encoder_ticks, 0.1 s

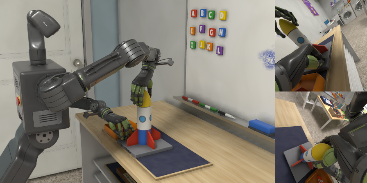R joints 115 0 -122 58 -43 115 14, 462 -65 233, -1 1 -100, -82 -57 0, 75, tips 15 2 125, 21 92 125, 4 92 126, -12 91 122, -27 90 109. L joints 34 47 -63 119 65 -25 -18, 377 4 40, 19 -47 -86, -29 81 -51, 0, tips 14 -47 122, 22 -52 126, 3 -50 125, -12 -47 122, -28 -90 109. Torso joints 426. Base. Camera -184 -1321 643, 42 87 -25, 90 -44 -1
3351,2044,663,2712,1561,3356,2206,75,15,2,125,21,92,125,4,92,126,-12,91,122,-27,90,109,2429,2578,1331,3400,2793,1766,1847,0,14,-47,122,22,-52,126,3,-50,125,-12,-47,122,-28,-90,109,426,0,0,2048

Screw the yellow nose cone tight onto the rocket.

3385,2039,684,2825,1415,3332,1972,75,15,2,125,21,92,125,5,91,126,-12,92,122,-28,93,107,2428,2575,1326,3392,2792,1762,1844,1,15,-47,122,21,-44,123,4,-48,124,-12,-47,121,-28,-90,109,425,0,0,2048
